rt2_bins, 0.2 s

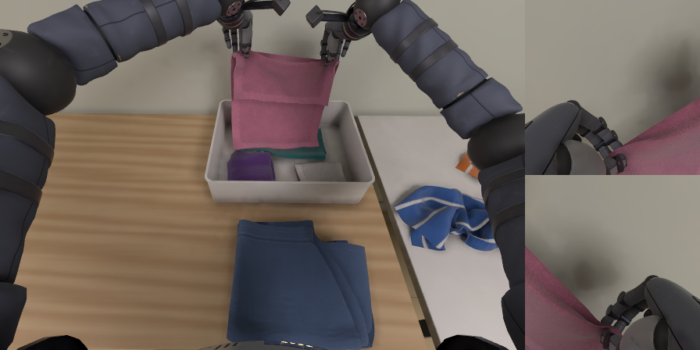R 746 -175 1086, 21 0 -98, 97 8 21, 2, tips 16 43 122, 22 61 126, 4 60 126, -13 54 122, -27 55 109. L 753 44 1105, 22 0 -98, -97 9 -21, 2, tips 19 -44 123, 21 -62 126, 4 -59 125, -13 -53 122, -28 -54 109. Base. Head 0 53. Camera 125 0 1396, 61 0 -80, 0 -100 0

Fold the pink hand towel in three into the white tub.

0 129 128 128 128 128 128 255 128 128 128 128 128 128 128 128 128 128 128 128 128 128 128 129 128 129 128 127 128 255 128 128 128 128 128 128 128 128 128 128 128 128 128 128 128 128 128 128 128 128
